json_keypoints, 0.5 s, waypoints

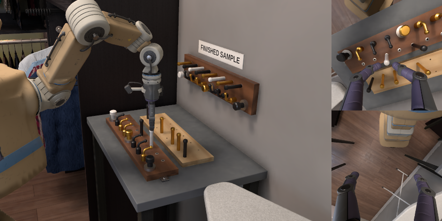R 324 -123 1105, 0 0 -100, 0 100 0, 126, tips 0 -74 146, 0 74 147. L 267 494 966, 0 0 -100, -65 76 0, 24, tips 0 21 146, 0 -20 147. Base. Camera 919 -323 1423, -55 75 -36, 81 59 1
{"right": {"points": [323.7, -122.6, 1225.1, 323.6, -195.6, 1105.1, 323.5, -49.5, 1105.1], "thumb": [0.0, -74.4, 146.1], "index": [0.0, 73.6, 146.7]}, "left": {"points": [267.1, 494.2, 1086.2, 252.5, 510.7, 966.2, 281.2, 476.9, 966.2], "thumb": [0.0, 20.8, 145.5], "index": [0.0, -20.1, 146.6]}, "base": [0.0, 0.0, 0.000]}

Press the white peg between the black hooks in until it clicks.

{"right": {"points": [324.0, -122.7, 1224.9, 324.0, -195.6, 1104.9, 323.8, -49.5, 1105.0]}, "left": {"points": [267.4, 494.2, 1088.1, 255.3, 507.3, 968.2, 278.1, 480.5, 968.1], "thumb": [0.0, 16.8, 146.5], "index": [0.0, -15.1, 146.6]}}
